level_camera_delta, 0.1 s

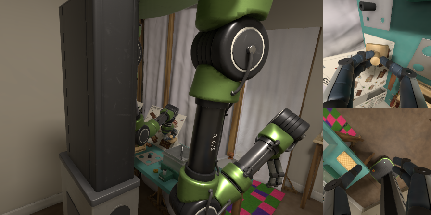R 389 363 597, 13 99 9, 11 8 -99, 69, tips 0 -44 145, 12 43 147, -12 42 147. L 95 494 1225, 29 76 58, -67 59 -45, 12, tips 0 14 144, 12 -15 146, -12 -15 146. Base. Camera 1436, 1 23 97, 100 -6 0

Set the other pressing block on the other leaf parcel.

R500500500500500500501t500500500i500500500m500500500 L491499503499491492488t500488495i500512495m500511496 B500500500
